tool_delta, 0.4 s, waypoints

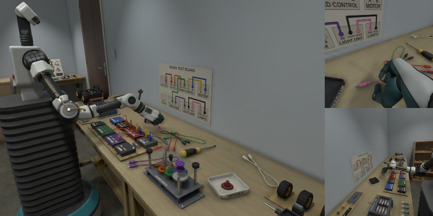R -49 480 1207, 18 86 48, 94 0 -35, 7, tips 17 31 106, 18 63 108, 6 43 74, -10 40 66, -21 39 59. Base. Camera 533, -1 31 95, 100 3 0

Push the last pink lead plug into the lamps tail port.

R494500508500500500499t500500500i499500501m500500500r500500500l500500500 B500500500
